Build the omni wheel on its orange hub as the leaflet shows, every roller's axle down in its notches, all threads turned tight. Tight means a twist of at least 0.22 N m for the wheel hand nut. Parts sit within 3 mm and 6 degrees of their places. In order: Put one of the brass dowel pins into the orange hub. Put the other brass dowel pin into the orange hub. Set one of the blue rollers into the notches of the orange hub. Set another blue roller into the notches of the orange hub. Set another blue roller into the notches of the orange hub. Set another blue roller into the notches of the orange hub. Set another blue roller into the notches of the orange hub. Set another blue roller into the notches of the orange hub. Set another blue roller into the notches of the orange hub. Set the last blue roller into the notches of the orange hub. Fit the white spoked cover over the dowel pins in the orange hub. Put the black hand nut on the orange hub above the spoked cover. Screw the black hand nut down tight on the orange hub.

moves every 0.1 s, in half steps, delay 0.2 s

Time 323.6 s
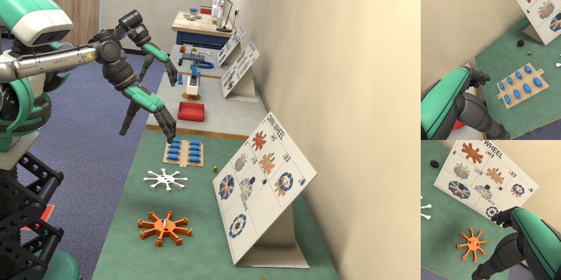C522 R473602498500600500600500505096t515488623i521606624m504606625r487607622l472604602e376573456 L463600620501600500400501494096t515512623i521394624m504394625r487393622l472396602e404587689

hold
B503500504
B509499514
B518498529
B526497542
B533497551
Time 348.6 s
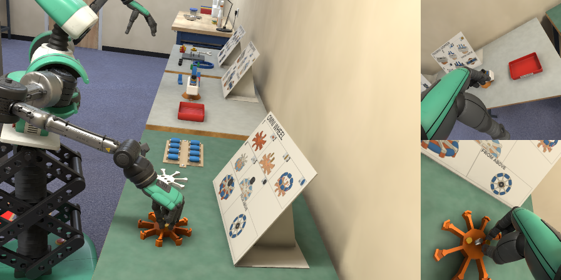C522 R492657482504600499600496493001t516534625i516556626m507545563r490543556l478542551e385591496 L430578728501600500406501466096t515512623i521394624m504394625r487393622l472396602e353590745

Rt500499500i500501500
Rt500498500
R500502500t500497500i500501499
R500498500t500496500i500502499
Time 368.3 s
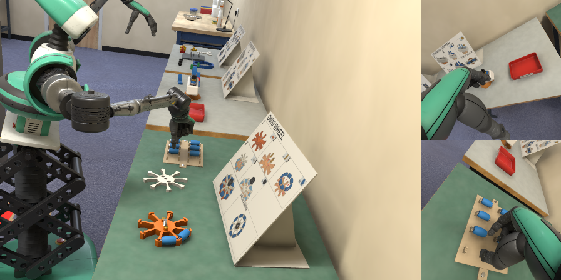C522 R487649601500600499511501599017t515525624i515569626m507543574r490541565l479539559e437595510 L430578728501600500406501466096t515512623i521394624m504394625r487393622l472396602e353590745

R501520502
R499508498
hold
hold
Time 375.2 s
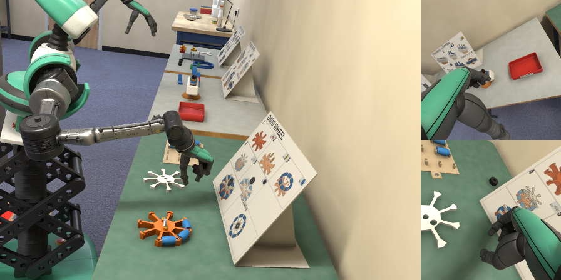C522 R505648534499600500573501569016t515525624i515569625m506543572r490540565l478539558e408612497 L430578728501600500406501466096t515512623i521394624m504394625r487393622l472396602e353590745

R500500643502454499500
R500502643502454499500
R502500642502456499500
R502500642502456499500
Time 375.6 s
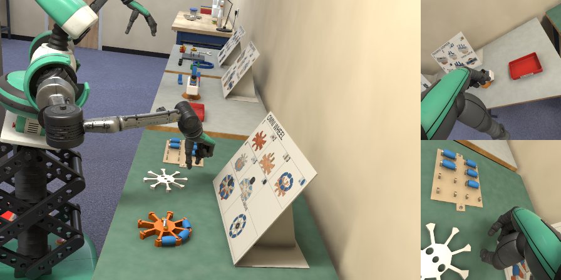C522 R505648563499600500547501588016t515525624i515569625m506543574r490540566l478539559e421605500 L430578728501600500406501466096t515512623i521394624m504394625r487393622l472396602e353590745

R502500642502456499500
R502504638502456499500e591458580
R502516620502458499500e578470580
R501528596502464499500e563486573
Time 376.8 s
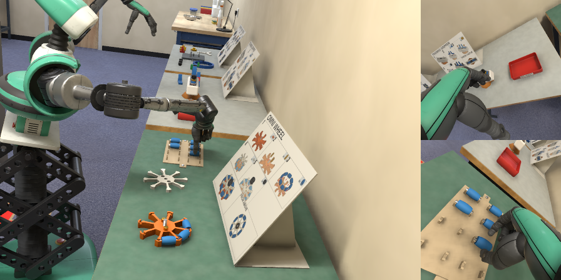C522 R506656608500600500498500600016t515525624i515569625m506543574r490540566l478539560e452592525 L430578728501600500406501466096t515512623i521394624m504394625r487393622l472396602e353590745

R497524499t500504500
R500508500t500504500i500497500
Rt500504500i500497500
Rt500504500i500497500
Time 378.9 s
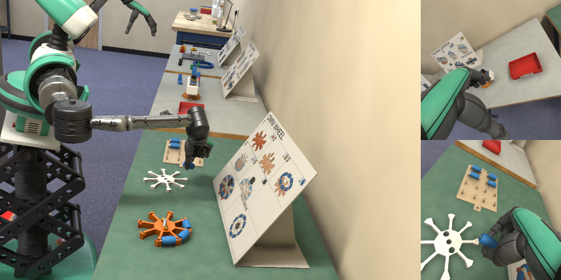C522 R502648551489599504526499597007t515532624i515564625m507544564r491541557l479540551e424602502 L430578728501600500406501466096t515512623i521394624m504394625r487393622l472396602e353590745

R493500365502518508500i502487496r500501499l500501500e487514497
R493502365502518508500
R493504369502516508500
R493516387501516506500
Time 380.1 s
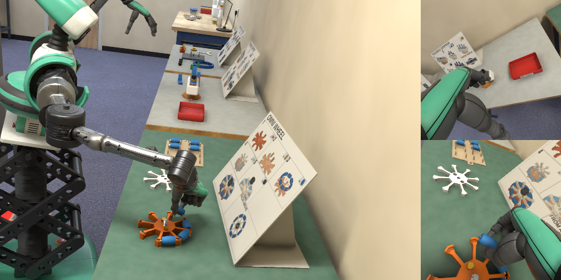C522 R498655500480597511550500587007t515532624i515564625m507545562r490542556l478542551e421605501 L430578728501600500406501466096t515512623i521394624m504394625r487393622l472396602e353590745

R501510497502496504500
R501512497502498504500
R501510497
R502508499498500496500
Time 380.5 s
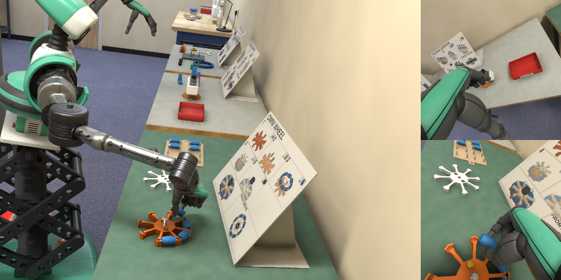C522 R498656499479597512548500588007t515532624i515564625m507545562r490542556l478542551e423604501 L430578728501600500406501466096t515512623i521394624m504394625r487393622l472396602e353590745

R502508499496500493500
R498510501492500484500
R495510503488500477500
R490510503486500476500e439536481
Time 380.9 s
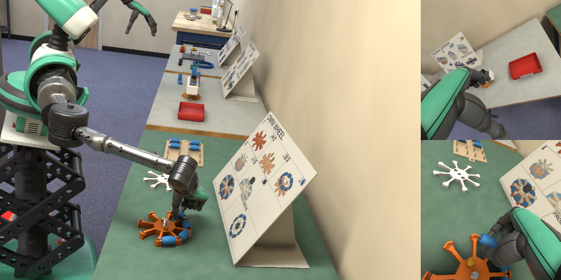C522 R499658499481598510548500588007t515532624i515564625m507545562r490542556l478542551e423604501 L430578728501600500406501466096t515512623i521394624m504394625r487393622l472396602e353590745

R492510502487500479500
R497506504493500486500
Rt500512497r500501500
hold
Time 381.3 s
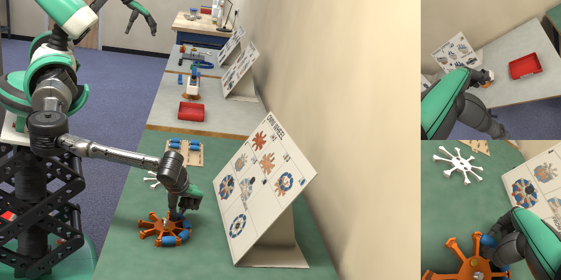C522 R498661499497600501548500588007t515532624i515564625m507545562r490542556l478542551e412610498 L430578728501600500406501466096t515512623i521394624m504394625r487393622l472396602e353590745

hold
R498502501t500506498i501493498
Rt500500499i500501500r500499500
Rt500499500
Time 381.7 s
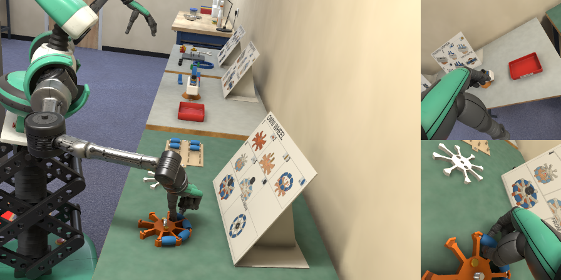C522 R498661499498600501548500588007t515532624i515564625m507545562r490543556l478542551e411611498 L430578728501600500406501466096t515512623i521394624m504394625r487393622l472396602e353590745

R499498498t500499500i500502500
R499482498t500498500i500502500
R499464503t500498500i500503500
R498444528500494500500t500497500i500502500m500500501r500500501l500499501
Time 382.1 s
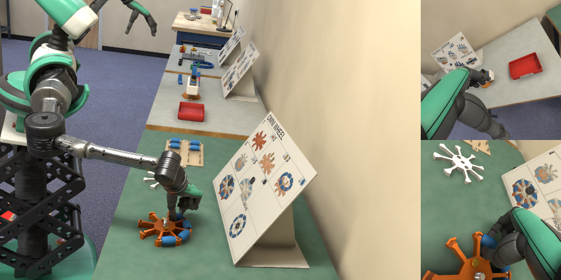C522 R498661499498600501548500588010t515530624i515566625m507545562r490542556l478542551e410611497 L430578728501600500406501466096t515512623i521394624m504394625r487393622l472396602e353590745

R495436556500490500500t500497500m500499506r500500503l501498503
R491450594500486500500t500497500m500499508r500499503l501497504
R487476618500486500500m500499507r500498507l501499505
R485494631500484500500m500500505r500499505l500499503e496508500
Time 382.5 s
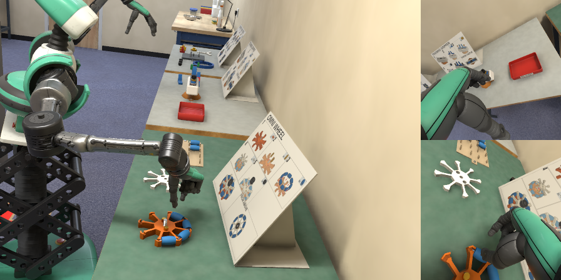C522 R497650507498600501544500590014t515527624i515568625m507544566r490542558l478540553e410610497 L430578728501600500406501466096t515512623i521394624m504394625r487393622l472396602e353590745

R486498632500484500500r500500504e505506502
R486498632502484499500m499500502r500500502l500500502
R486500634502484499500m499500502r500500502
R485500635502484499500
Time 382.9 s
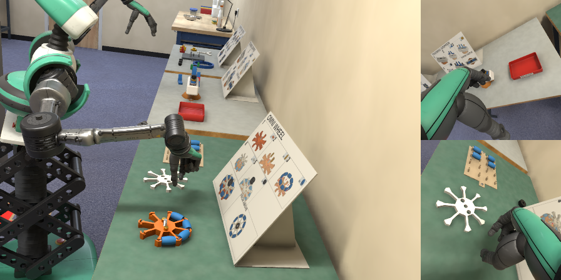C522 R495648532498600500534501594016t515525624i515568625m507543572r490540564l478539557e409611497 L430578728501600500406501466096t515512623i521394624m504394625r487393622l472396602e353590745

R485500635502484499500l500500502
R486500634502484499500
R486500634502484499500
R486500634502484499500
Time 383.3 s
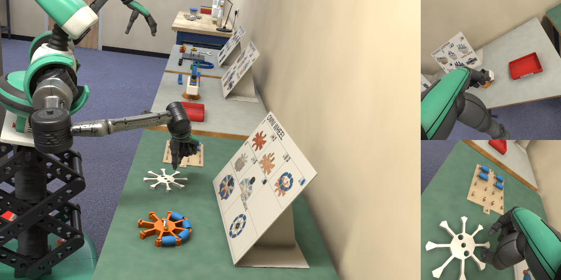C522 R492648559499600500524501597016t515525624i515569625m506543574r490540566l478539559e414608498 L430578728501600500406501466096t515512623i521394624m504394625r487393622l472396602e353590745

R486500632502484499500
R486500632502486499500e579460541
R486500634502486499500e582454553
R488500633502484499500e583452564
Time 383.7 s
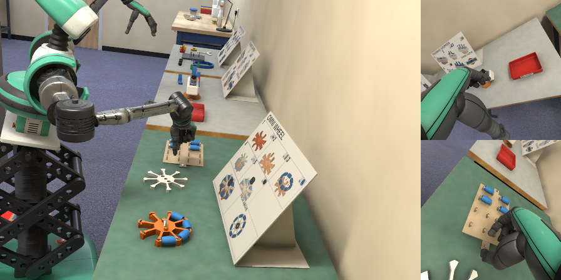C522 R489648586499600500512501599016t515525624i515569625m506543574r490540566l478539560e427601503 L430578728501600500406501466096t515512623i521394624m504394625r487393622l472396602e353590745

R488506629502484499500e580460572
R489518608502486499500e565472568
R492530582502488499500e552482559
R498536546e528496533
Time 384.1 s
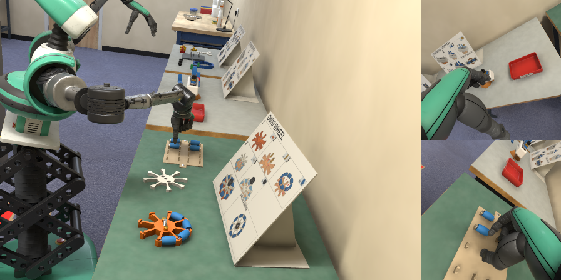C522 R486649612499600499502501600016t515525624i515569625m506543574r490540566l478539560e443592515 L430578728501600500406501466096t515512623i521394624m504394625r487393622l472396602e353590745

R499534516
R500520500
hold
hold
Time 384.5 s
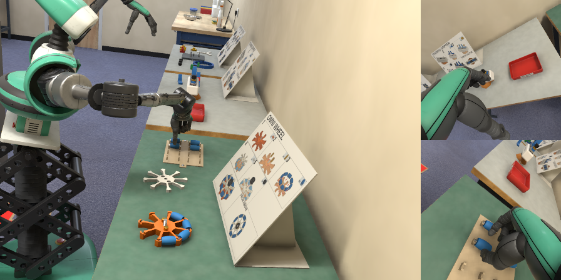C522 R486655620500600500497500600016t515525624i515569625m506543574r490540566l478539560e450591523 L430578728501600500406501466096t515512623i521394624m504394625r487393622l472396602e353590745

hold
R504516498t501504500i500497500
R505530497
R504526498500502500500i500496500
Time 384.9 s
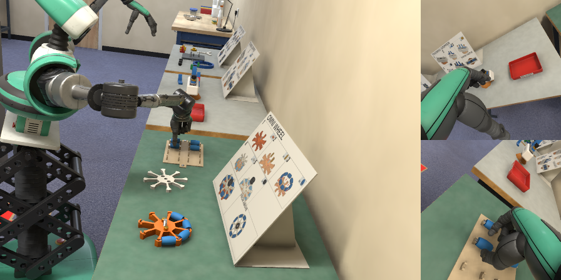C522 R486656620500600500497500600015t515525624i515569625m506543574r490540566l478539560e450591523 L430578728501600500406501466096t515512623i521394624m504394625r487393622l472396602e353590745

Rt500503500i500496500
Rt500503500i500496500
Rt500498500i500496500
Rt500502499i500498499
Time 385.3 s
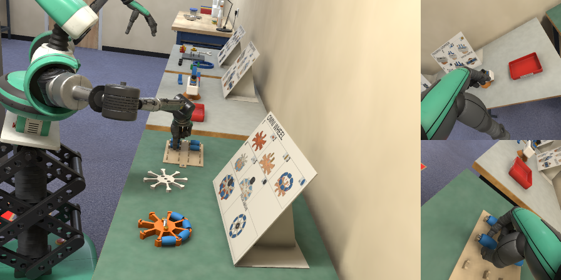C522 R486660620500600500498500600009t515529624i515564625m506543574r490540566l478539560e451592524 L430578728501600500406501466096t515512623i521394624m504394625r487393622l472396602e353590745

R500496500t501508498i501493498m500500498r500500498l501500498
R499482498t501514496i501489496m500500497r500500497
R499462494t501514496i502488496l501500497
R500444469499498503500m500500497r500500497
R499438436500494504500m500500497r500500497l501500497
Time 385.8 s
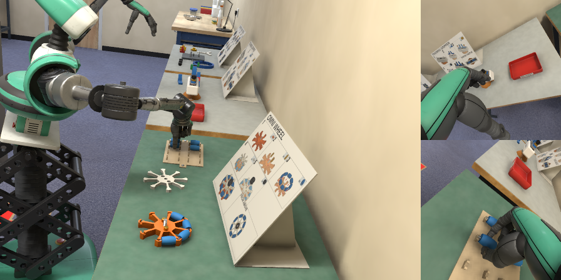C522 R486659619500600500498500600008t515530624i515563625m506543572r490540564l479539558e451592523 L430578728501600500406501466096t515512623i521394624m504394625r487393622l472396602e353590745

R502454396501492506500m500500497
R502478369499492507500m500500497r500500497l500500498e437526436
R503496358497492508500m500500497l500500498e433528442
R502500356498492510500m500500497r499501497l500500498
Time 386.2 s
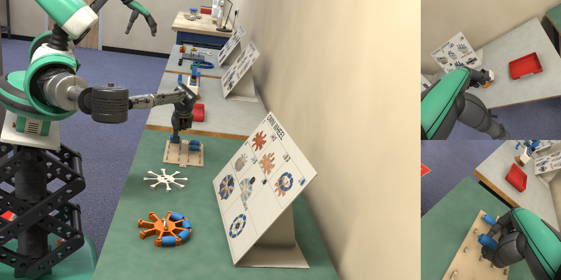C522 R486648608498600500495499600007t515531624i516562625m506543569r491540561l480539555e444593516 L430578728501600500406501466096t515512623i521394624m504394625r487393622l472396602e353590745

R502500356498490510500
R502500356498490510500m500501497l500501498
R502502356497490508500
R501502354497492508500r500501499l500501499
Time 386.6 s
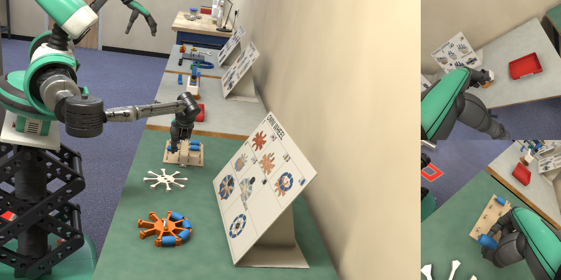C522 R487648580492600500490499600007t515531624i516562625m506543565r490541558l479539553e430599505 L430578728501600500406501466096t515512623i521394624m504394625r487393622l472396602e353590745

R501500354497492508500
R502500356497492508500
R504502355496490509500m500501500r500501499l500501499
R504502355496490509500
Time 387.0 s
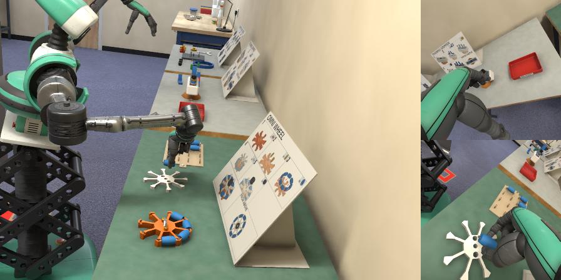C522 R487648551488599499485499599008t515531624i516562625m506544563r490542557l478541551e422603501 L430578728501600500406501466096t515512623i521394624m504394625r487393622l472396602e353590745

R502502356496490509500
R501504359497492508500
R500514375497492508500
R501526399496492506500
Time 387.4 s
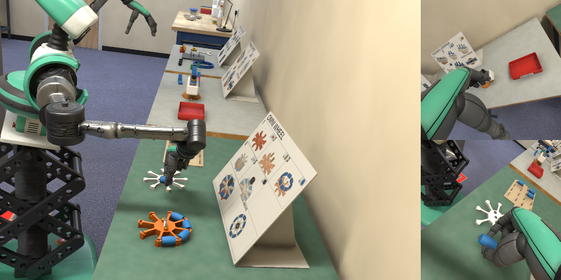C522 R487648522482598497479499598008t515531624i516562625m506545563r490542556l478542551e422603501 L430578728501600500406501466096t515512623i521394624m504394625r487393622l472396602e353590745

R502534441
R501536475
R502524495
hold
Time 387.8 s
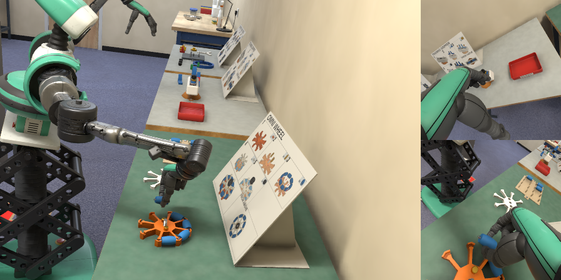C522 R487652502478598496475499597008t515531624i516562625m506545563r490542556l478542551e428602504 L430578728501600500406501466096t515512623i521394624m504394625r487393622l472396602e353590745

R500500500
R498500501498500501500
hold
hold
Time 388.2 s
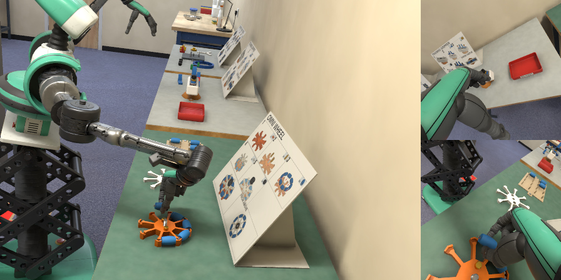C522 R487655501478597495475500597008t515531624i516562625m506545563r490542556l478542551e429602504 L430578728501600500406501466096t515512623i521394624m504394625r487393622l472396602e353590745

R503506501498502501500
R504512500498506501500
R504512500
R502510499
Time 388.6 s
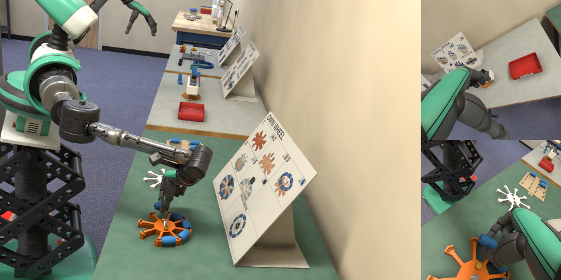C522 R487656502478597494475500597008t515531624i516562625m506545563r490542556l478542551e429602504 L430578728501600500406501466096t515512623i521394624m504394625r487393622l472396602e353590745

R503508501501500497500
R500508500503500492500
R497508499504500482500
R495510498507500474500
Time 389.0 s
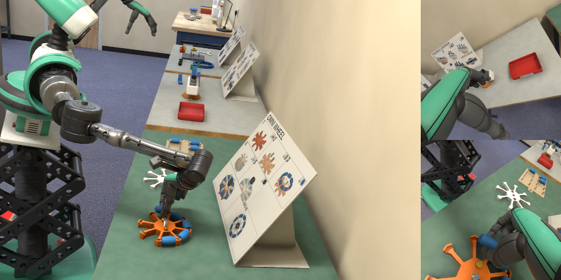C522 R488658502478597494477501597008t515531624i516562625m506545563r490542556l478542551e430602505 L430578728501600500406501466096t515512623i521394624m504394625r487393622l472396602e353590745

R492510497508500471500t502513497r500501500
R493510499508500476500
R496506500504500487500
R500502500502500495500
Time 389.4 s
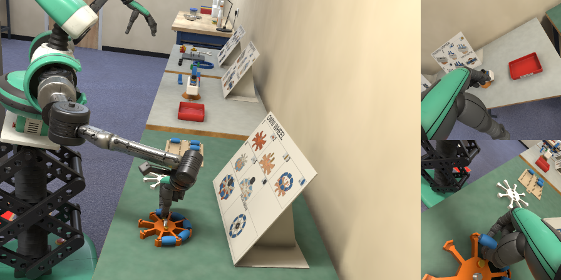C522 R488660502492600498477500597008t515531624i516562625m506545563r490543556l478542551e422603501 L430578728501600500406501466096t515512623i521394624m504394625r487393622l472396602e353590745

R500500500
hold
hold
R500494500
R500490500499500503500
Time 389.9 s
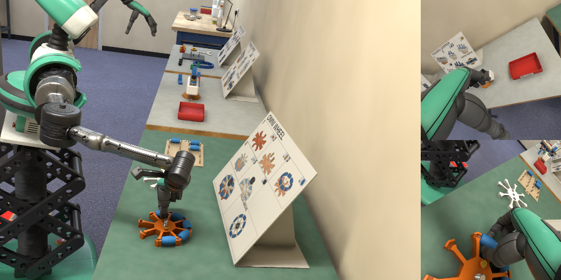C522 R487661502499600500477500597008t516531624i516562625m506545563r490543556l478542551e419604499 L430578728501600500406501466096t515512623i521394624m504394625r487393622l472396602e353590745

R503482501497500513500
R503480501494500523500
R505480502493500530500
R505486502493500530500
